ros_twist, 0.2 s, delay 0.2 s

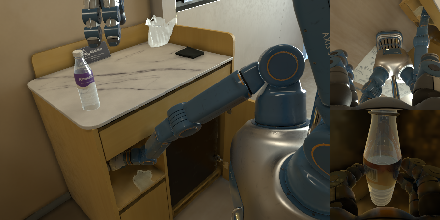R 697 -333 490, 99 -4 -15, -4 -100 0, 54, tips 0 -44 116, 15 34 117, -15 31 118. L 444 55 1149, 0 0 -100, -1 -100 0, 115, tips 0 72 116, 15 -71 117, -15 -71 117. Camera 331 531 1247, 6 -86 -51, -100 -3 -8

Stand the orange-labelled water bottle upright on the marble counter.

right_twist: {linear: {x: -0.014, y: -0.004, z: 0.007}, angular: {x: 0.00, y: 0.00, z: 0.00}}
right_gripper: {position: 0.034}
right_thumb: {thumb_x: 0.000, thumb_y: 0.007, thumb_z: -0.001}
right_index: {index_x: 0.000, index_y: -0.011, index_z: -0.005}
right_middle: {middle_x: 0.000, middle_y: -0.009, middle_z: -0.007}
left_twist: {linear: {x: 0.000, y: 0.000, z: 0.000}, angular: {x: 0.00, y: 0.00, z: 0.00}}
left_gripper: {position: 0.115}
left_thumb: {thumb_x: 0.000, thumb_y: 0.000, thumb_z: 0.000}
left_index: {index_x: 0.000, index_y: 0.000, index_z: 0.000}
left_middle: {middle_x: 0.000, middle_y: 0.000, middle_z: 0.000}
